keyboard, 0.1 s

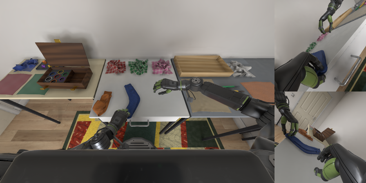R 138 511 352, -48 87 12, -85 -49 21, 24, tips 15 27 124, 21 66 125, 4 67 125, -13 67 122, -27 68 110. L -68 573 197, 16 91 37, -38 41 -83, 18, tips 15 -32 124, 21 -63 125, 4 -68 125, -12 -60 122, -27 -61 109. Base. Head 0 55. Camera 1363, 0 82 57, 100 0 0

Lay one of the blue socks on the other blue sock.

R> x1 L> r1 w1 k1 x3 middle 0 2 1
